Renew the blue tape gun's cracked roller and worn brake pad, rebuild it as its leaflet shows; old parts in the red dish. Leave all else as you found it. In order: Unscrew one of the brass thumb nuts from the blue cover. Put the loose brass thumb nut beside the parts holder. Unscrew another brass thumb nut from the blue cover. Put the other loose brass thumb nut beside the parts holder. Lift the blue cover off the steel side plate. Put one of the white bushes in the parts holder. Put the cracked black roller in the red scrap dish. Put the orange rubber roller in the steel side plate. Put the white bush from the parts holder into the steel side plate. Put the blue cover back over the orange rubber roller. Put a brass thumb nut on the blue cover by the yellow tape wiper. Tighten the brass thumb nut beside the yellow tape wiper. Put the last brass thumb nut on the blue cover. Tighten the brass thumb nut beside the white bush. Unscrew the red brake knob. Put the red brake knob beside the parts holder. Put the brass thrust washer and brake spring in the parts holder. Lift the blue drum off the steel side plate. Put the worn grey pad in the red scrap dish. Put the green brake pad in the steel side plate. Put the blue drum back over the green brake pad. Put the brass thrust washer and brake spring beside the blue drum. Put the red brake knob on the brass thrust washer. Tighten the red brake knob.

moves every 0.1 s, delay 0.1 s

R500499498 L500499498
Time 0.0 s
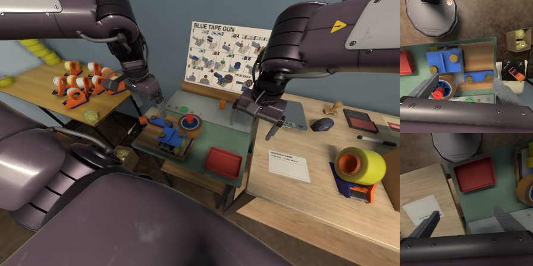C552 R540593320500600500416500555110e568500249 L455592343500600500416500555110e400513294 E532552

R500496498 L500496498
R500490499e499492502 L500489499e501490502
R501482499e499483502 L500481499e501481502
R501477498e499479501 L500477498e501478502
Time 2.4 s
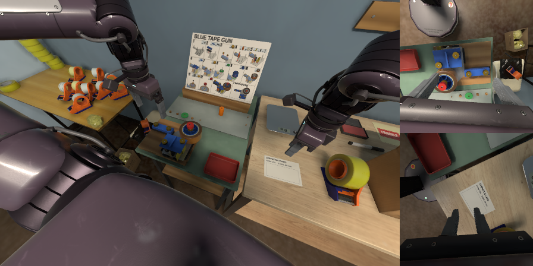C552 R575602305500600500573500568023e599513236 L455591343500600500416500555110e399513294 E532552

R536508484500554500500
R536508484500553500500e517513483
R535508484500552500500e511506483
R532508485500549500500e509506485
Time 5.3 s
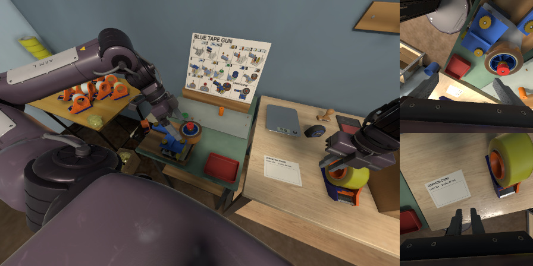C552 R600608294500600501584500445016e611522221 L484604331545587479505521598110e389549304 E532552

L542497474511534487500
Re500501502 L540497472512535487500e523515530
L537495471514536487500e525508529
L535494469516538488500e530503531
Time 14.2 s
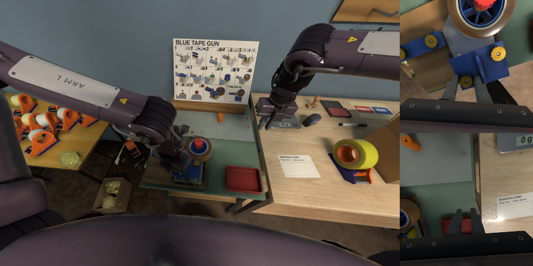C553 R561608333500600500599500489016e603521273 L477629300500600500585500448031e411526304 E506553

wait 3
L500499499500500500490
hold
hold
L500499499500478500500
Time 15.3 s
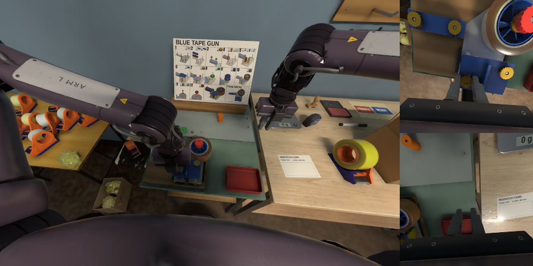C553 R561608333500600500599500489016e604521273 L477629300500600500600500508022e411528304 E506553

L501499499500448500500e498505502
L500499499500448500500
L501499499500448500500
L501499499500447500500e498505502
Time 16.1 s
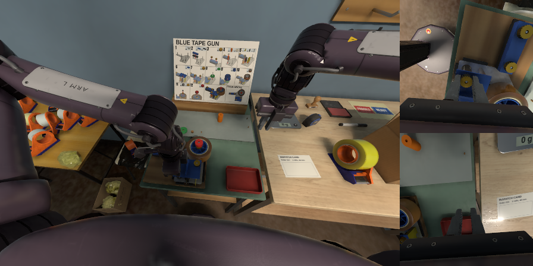C553 R561608333500600500599500489016e604521273 L477629300500600500489500599022e409534306 E506553

L501499499500447500500e502493499
L501499499500447500500
R500500499 L501499499500451500515e499503501
L501499499500470500508
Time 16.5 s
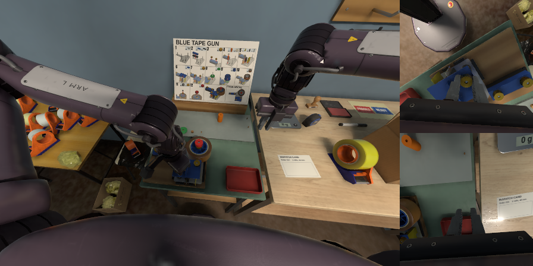C553 R561608333500600500599500489016e604521273 L477629300500600500421500561022e410533306 E506553

hold
L500499499500499500500
hold
hold
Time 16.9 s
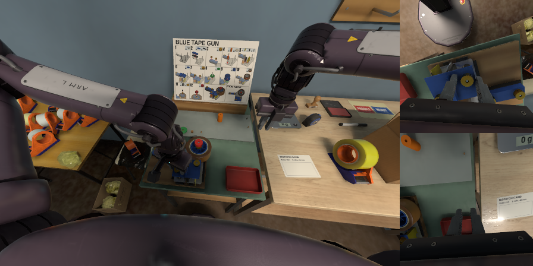C553 R561608333500600500599500489016e603521273 L477629300500600500411500546031e409533306 E506553

L499500499500504500500
L499500499500525500500
L499500499501547500500e501495499
L500499499501557500500
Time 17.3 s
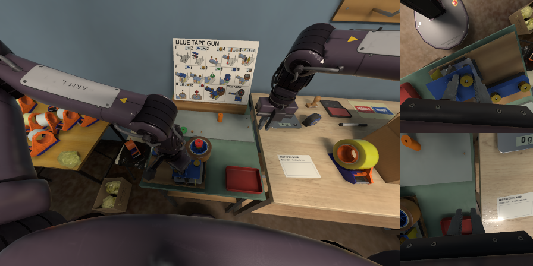C553 R561608333500600500599500489016e603521273 L477629300500600500426500568030e409533305 E506553

L500499499500559500500e502494499
L500500499500558500500
L499500499500558500500e503492498
L499499499500559500500
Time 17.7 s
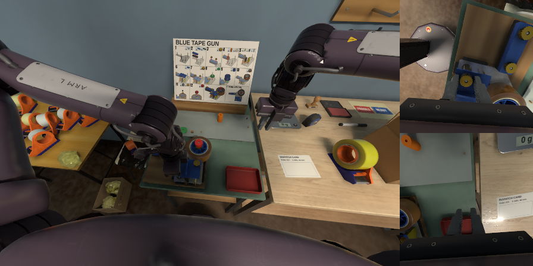C553 R561608333500600500599500489016e603521273 L477629300500600500507500600030e410530305 E506553

L500499499500559500500
L500499498500559500500e504492498
L500499499501558500500
L499500499501558500500
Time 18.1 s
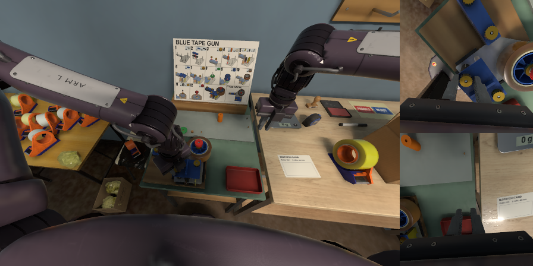C553 R561608333500600500599500489016e603521273 L477629300500600500582500557030e411527304 E506553

L500500499500558500500e503493498
L499499499500558500500
L499499499500559500500e503491497
L500500498500559500500
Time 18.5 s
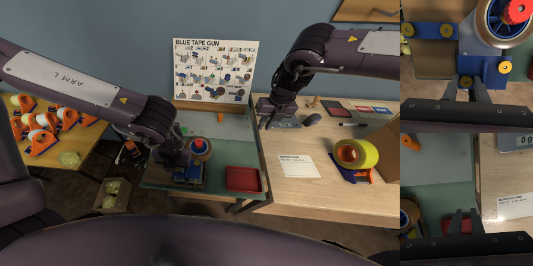C553 R561608333500600500599500489016e603521273 L477629300500600500596500471030e413523303 E506553

L500499499500559500500
L499499499500558500500e504492497
L499500499500558500500
L500500499500559500500
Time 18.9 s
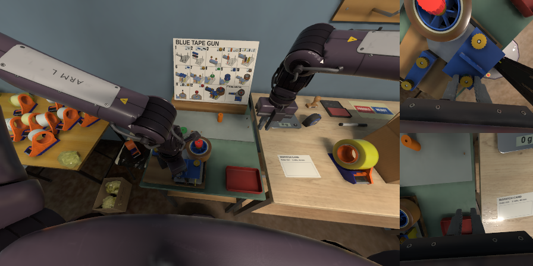C553 R561608333500600500599500489016e603522273 L477629300500600500537500407030e414520301 E506553

L500499499500558500500e505492497
L500499499500558499500
L499500499500559500500e498503501
L499499499500558500500
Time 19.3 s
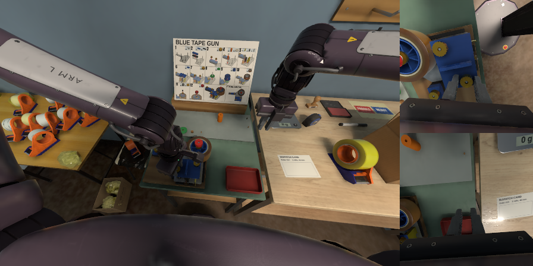C553 R561608333500600500599500489016e603521274 L477629300500600500450500413030e416516300 E506553

L500499499500558500500
L500500499500559500500
L500500499500555500484e506491497
L499499499500533500500
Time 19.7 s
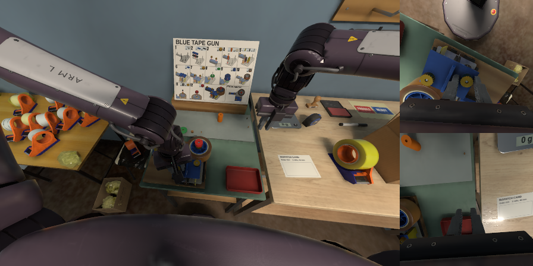C553 R561608333500600500599500489016e603521273 L477629300500600500401500484030e417516300 E506553

L499499499500511500500
hold
hold
hold
L500500499500475500500
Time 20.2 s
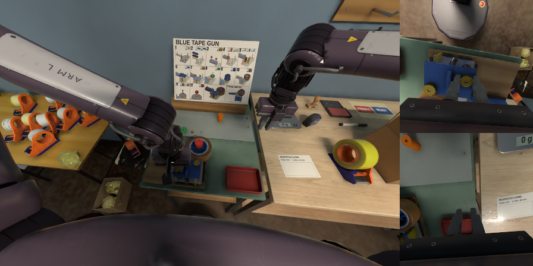C553 R561608333500600500599500489016e603521273 L477629300500600500400500504023e418514299 E506553

L500500499500450500500
L500500499500442500500e495509505
L500500499500441500500
L500500499500441500500
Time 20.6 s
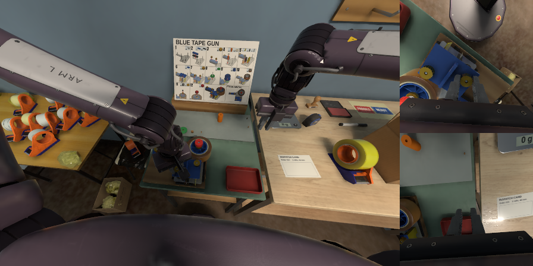C553 R561608333500600500599500489016e604521273 L477629300500600500415500447023e416517300 E506553

L501500499500441500500e496508504
L501500499500442500500
L501500499500442500500
L501500499500441500500e497508504
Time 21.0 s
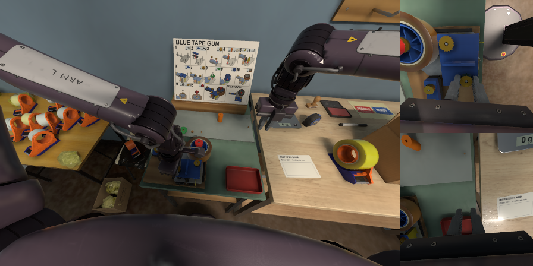C553 R561608333500600500599500489016e604521274 L477629300500600500489500401023e414520302 E506553

L501499499500441500500
L501500499500441500500
L501500499500442500500e497507503
L501500499500442500500
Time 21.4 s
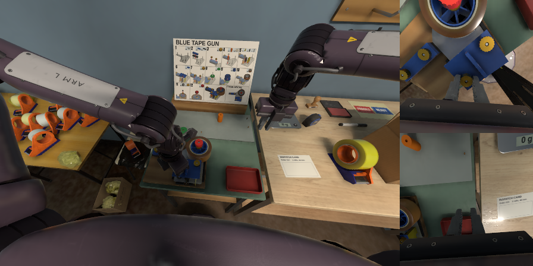C553 R561608333500600500599500489016e604522274 L477629300500600500571500430023e412525303 E506553

L501500500500441500500
L500500500500441500500e498507502
L500499500500442500500
L500500500500441500500
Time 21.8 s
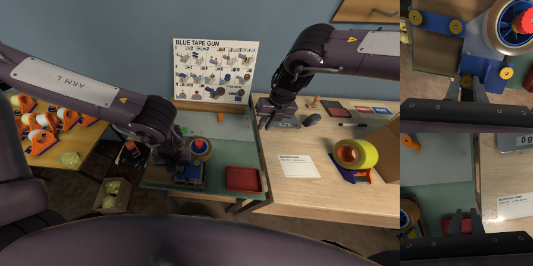C553 R561608333500600500599500489016e604521274 L477629300500600500599500511023e411527304 E506553

L500500500500441500500e499506502
L500500500500442500500
L500500499500441500500
L500500499500441500500e499506502
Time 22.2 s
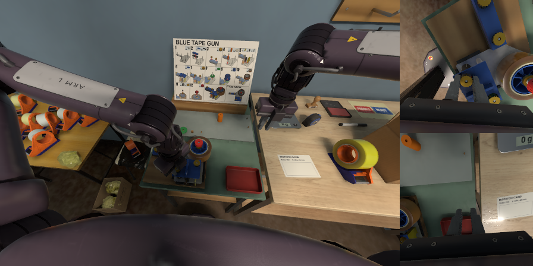C553 R561608333500600500599500489016e603521274 L477629300500600500553500585023e410530305 E506553

L500499499500442500500
L500499499500442500500
L500499499500441500500e499507502
L500499499500441500500
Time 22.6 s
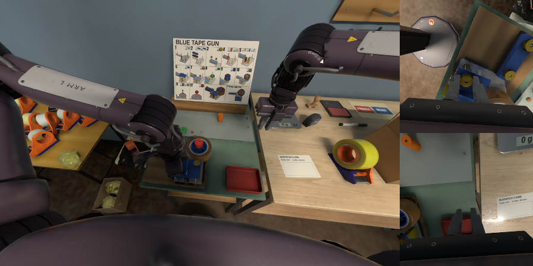C553 R561608333500600500599500489016e603521273 L477628300500600500467500594023e409533305 E506553

L500500499500446500515e499505502
L500500499500467500507
L500500499500488500500
hold
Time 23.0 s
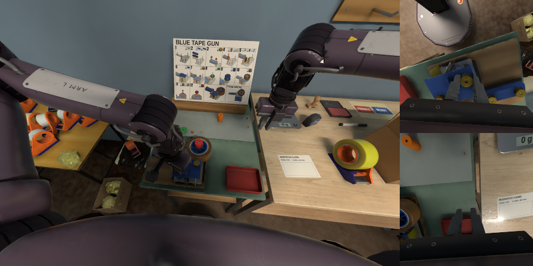C553 R561608333500600500599500489016e604521274 L477629300500600501412500548023e409535306 E506553

hold
hold
L500499498500505500500
L500499498500525500500
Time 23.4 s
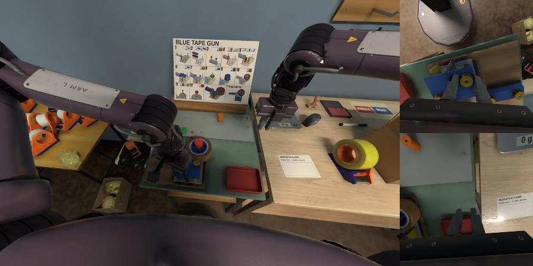C553 R561608333500600500599500489016e603521273 L477629300500600500412500547030e409535306 E506553

L500499499500547500500e501495499
L499500499500557500500
L499500499500559500500e502494499
L500499499500558500500
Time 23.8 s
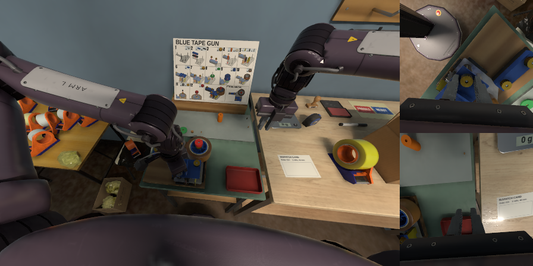C553 R561608333500600500599500489016e603521273 L477629300500600500463500593030e409534306 E506553

L500499499501558500500
L499500499501559500500e502493498
L499499500500559500500
L500499499500558500500
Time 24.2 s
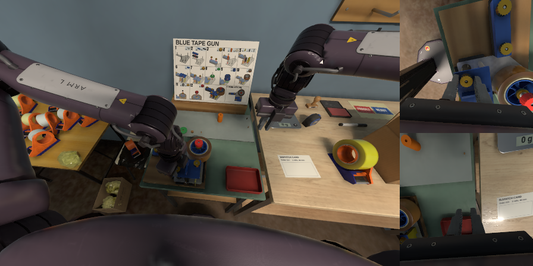C553 R561608333500600500599500489016e603522273 L477629300500600500550500587030e410531305 E506553

L500500499500558500500e503492498
L500500499500558500500
L499499499501559500500
L500499499501559500500e503494499
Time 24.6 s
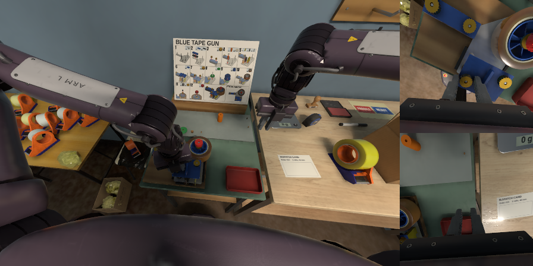C553 R561608333500600500599500489016e603521273 L477629300500600500599500515030e411528304 E506553

L499499499500558500500
L499499499500558500500e503492497
L500500499500558500500
L500500499500559500500e504492498
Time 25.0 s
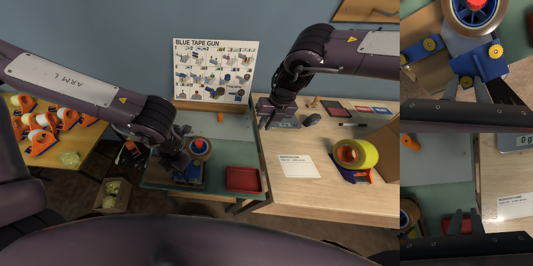C553 R561608333500600500599500489016e603521273 L477628300500600500574500433030e412524303 E506553

L500499499500559500500
L499499499500558500500
L500500498500558500500e504492498
L499500499500559500500
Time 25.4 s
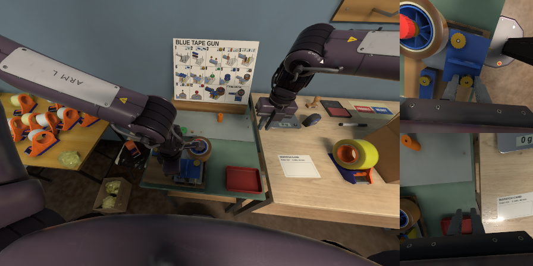C553 R561608333500600500599500489016e603521273 L477629300500600500493500400030e413521302 E506553

L499499499500559500500
L500499499500558500500e505491496
L500500499500558500500
L499500499500559500500
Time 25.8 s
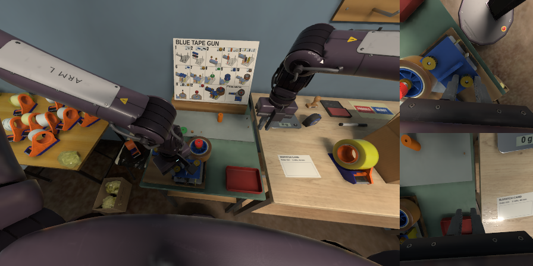C553 R561608333500600500599500489016e603521273 L477628300500600500418500443030e416517300 E506553

L499499499500554500484e505492497
L499499499500533500500
L500499499500512500500
hold
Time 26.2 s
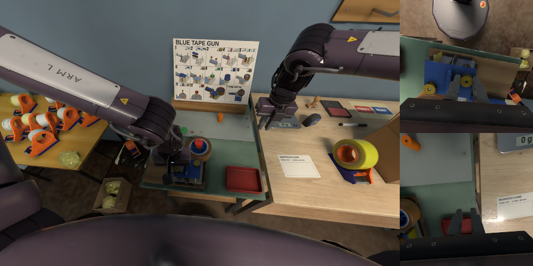C553 R561608333500600500599500489016e603521274 L477629300500600500400500503023e417514299 E506553

hold
hold
L500500499500475500500
L500500499500450500490
L500500499500442500500e496508504
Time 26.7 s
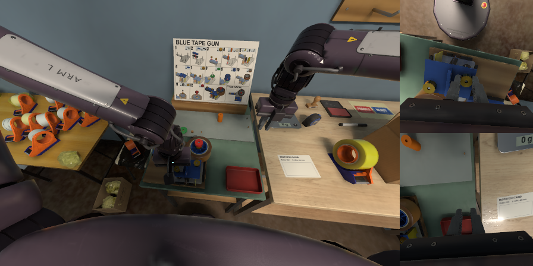C553 R561608333500600500599500489016e603521274 L477629300500600500401500489022e417515299 E506553

L500500499500441500500
L500500499500441500500
L500500499500441500500e496508504
L500500499500442500500
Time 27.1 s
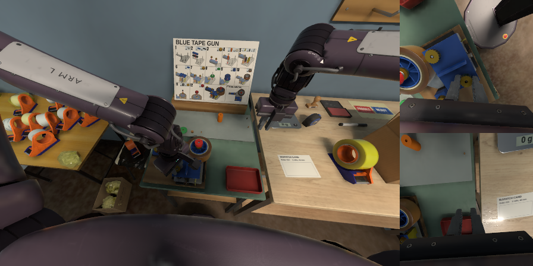C553 R561608333500600500599500489016e603521274 L477628300500600500447500415022e415519301 E506553

L500500499500442500500
L500500499500441500500e497508503
L500500499500441500500
L500500499500442500500
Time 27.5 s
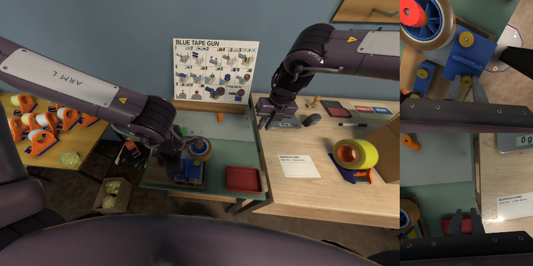C553 R561608333500600500599500489016e603521274 L477628300500600500533500406022e413522302 E506553

L500500499500441500500e498509504
L500500499500441500500
L500500499500442500500e498508503
L500500499500442500500
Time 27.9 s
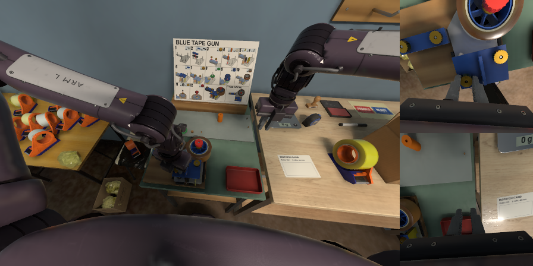C553 R561608333500600500599500489016e603521274 L477629300500600500595500467022e411526303 E506553

L500500499500441500500e498506502
L500500499500441500500
L500500499500441500500
L500500499500442500500e498506502
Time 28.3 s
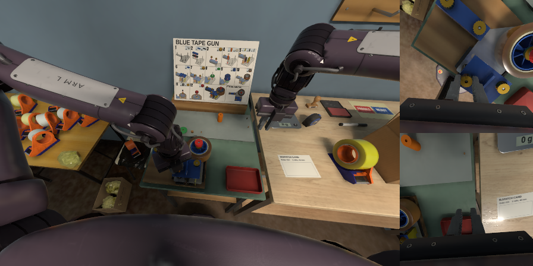C553 R561608333500600500599500489016e603521274 L477628300500600500584500554022e410529304 E506553

L500500499500442500500
L500500499500441500500
L500500499500441500500e498506502
L500500499500441500500
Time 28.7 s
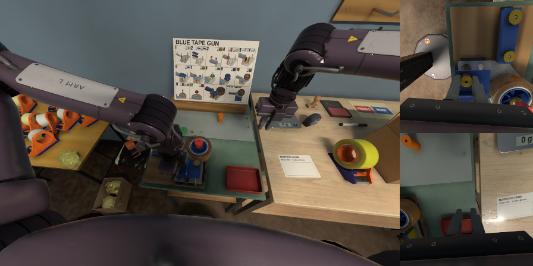C553 R561608333500600500599500489016e603521273 L477628300500600500511500599022e409532305 E506553

L500500499500441500500
L500500499500442500500e499506502
L500500499500446500514
L500500499500466500508
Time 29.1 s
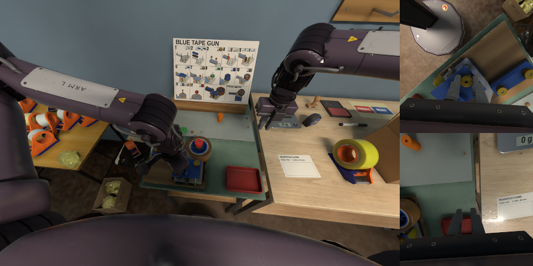C553 R561608333500600500599500489016e603521273 L477628300500600500429500570022e409535306 E506553

hold
hold
hold
hold
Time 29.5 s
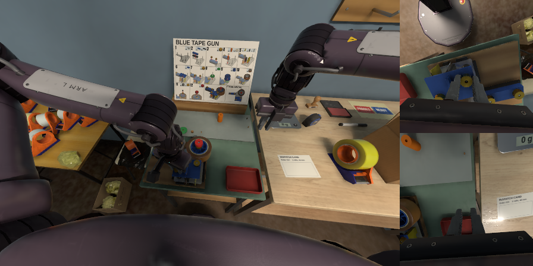C553 R561608333500600500599500489016e603521274 L477628300500600500411500546029e408536306 E506553

L500499499500504500500
L500499499500525500500
L500499499500547500500e501493499
L500499499500556500500
